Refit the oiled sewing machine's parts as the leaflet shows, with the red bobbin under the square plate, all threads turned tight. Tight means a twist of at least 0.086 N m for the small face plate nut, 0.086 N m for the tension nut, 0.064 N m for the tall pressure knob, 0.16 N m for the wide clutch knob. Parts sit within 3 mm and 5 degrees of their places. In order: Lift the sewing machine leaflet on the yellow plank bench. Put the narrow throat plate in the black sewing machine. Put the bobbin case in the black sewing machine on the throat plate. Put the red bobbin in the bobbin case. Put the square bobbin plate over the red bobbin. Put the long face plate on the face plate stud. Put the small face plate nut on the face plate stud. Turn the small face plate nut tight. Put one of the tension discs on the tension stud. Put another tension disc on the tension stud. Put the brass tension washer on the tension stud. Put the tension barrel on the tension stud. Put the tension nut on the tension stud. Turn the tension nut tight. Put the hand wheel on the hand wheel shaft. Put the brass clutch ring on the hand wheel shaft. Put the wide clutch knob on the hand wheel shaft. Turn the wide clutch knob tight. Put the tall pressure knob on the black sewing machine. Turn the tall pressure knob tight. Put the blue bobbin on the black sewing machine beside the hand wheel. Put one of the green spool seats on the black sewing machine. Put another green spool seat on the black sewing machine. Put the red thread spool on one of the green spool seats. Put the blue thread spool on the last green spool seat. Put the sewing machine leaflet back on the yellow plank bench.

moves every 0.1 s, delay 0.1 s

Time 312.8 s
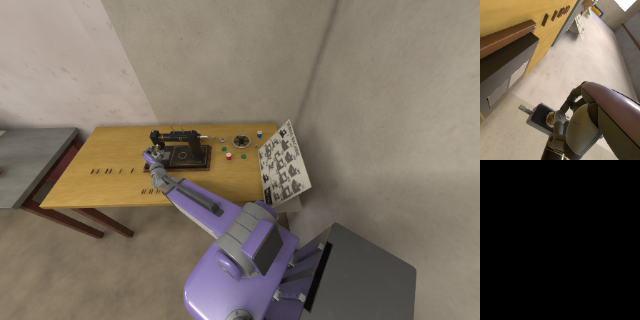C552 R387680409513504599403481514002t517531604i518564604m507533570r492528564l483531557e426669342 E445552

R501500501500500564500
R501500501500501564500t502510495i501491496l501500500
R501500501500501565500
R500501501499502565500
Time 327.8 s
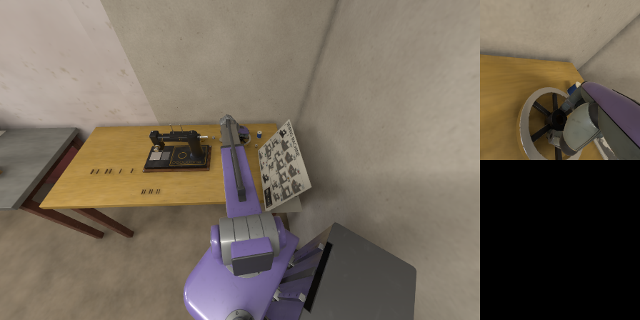C553 R504707456500600500583500556011t516524622i516568623m507533570r492528565l483532556e487651413 E445552

R487466479498500526500
R482467473496501536500
R479469471495503540500
R478472471493504541500
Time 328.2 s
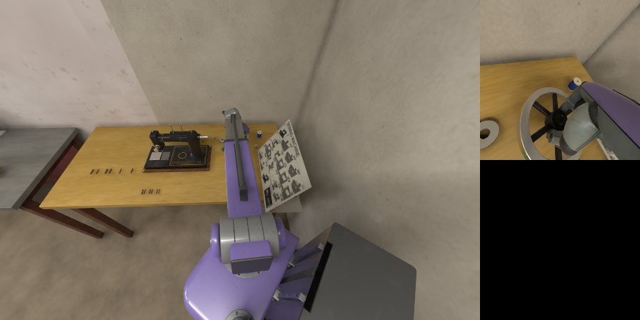C553 R499696449471596498579526555011t516524622i516568623m507533570r492528565l483532556e496637407 E445552

R477475470492506541500
R476475470490506540500
R475476469488507540500
R474477470485506539500
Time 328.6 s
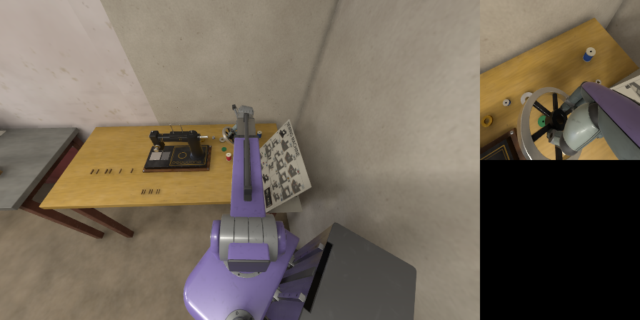C553 R488685438426567494558568545011t516525622i516568623m507533570r492528565l483532556e510631400 E445552

R474478470484506538500
R471479471483505536500
R468480473483503533500t505538482r500501498
R469486481488501523500
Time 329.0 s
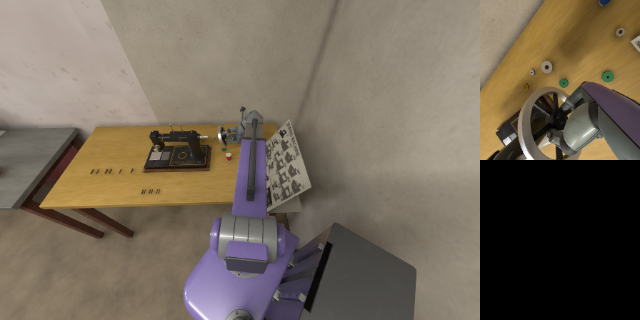C553 R476676427402521493518595525010t516526622i515569623m507533570r492528565l483532556e518636395 E445552

R471492490494500512500
R480496496498500504500
hold
R499498499
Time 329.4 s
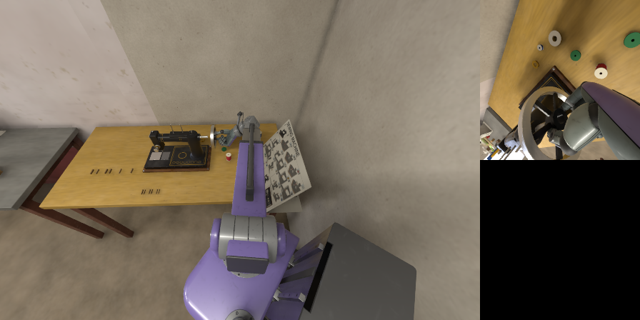C553 R465672422400500493499599515010t516526622i515570623m507533570r492529564l483532556e514640393 E445552

hold
hold
R494497499500497500500
R489496499500494500500
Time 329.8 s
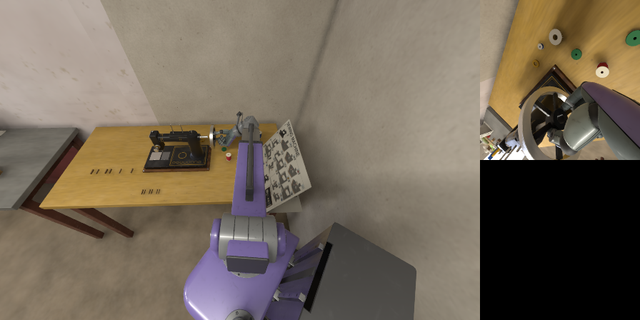C553 R465672422400499493498599514010t516526622i515570623m507533570r492529564l483532556e514640393 E445552

R488496499500494500500
R491497499
R495497499
hold
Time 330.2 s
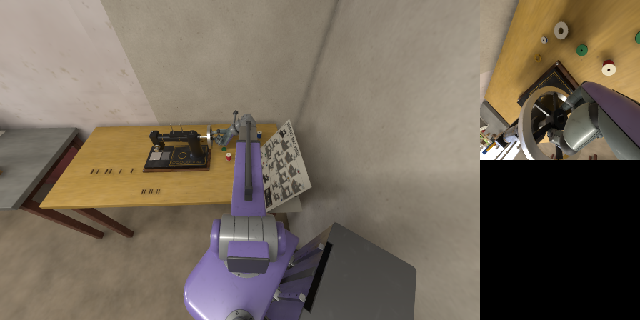C553 R461671422401499487498599514010t516526622i515570623m507533570r492529564l483532556e511640396 E445552

hold
hold
R493498498
R486498498
R479498498
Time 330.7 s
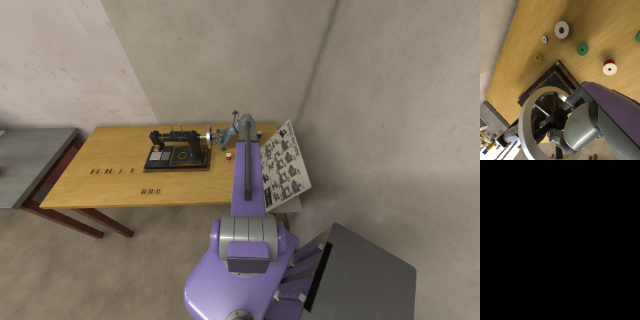C553 R460671422401499487497599514010t516526622i515570623m507533570r492529564l483532556e510640396 E445552

R478498498
R482498498
R488497499
R495497499
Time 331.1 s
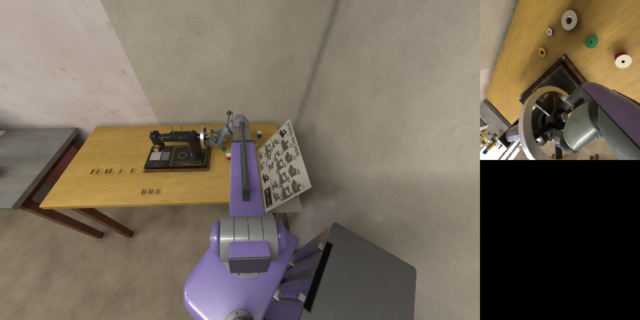C553 R452671422401499487497599514010t516526622i515570623m507533570r492529564l483532556e503640396 E445552

hold
R500498499t505536483
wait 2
R500499499t502519493i503476494r500500499
R500499499499500499500t499500500i500501500r500501500l501500500
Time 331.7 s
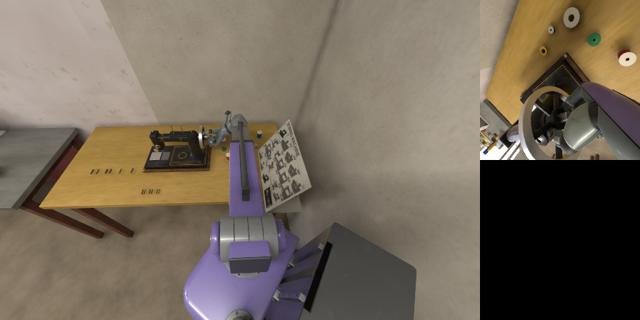C553 R450671422401499487497599514010t516527622i515570623m507533570r492529564l483532556e502640396 E445552

Rt500499500r499500500l500500499
Rr500500499l499500500
Ri500499500l500500501
Rt500499500i500499500m500500501r500500501
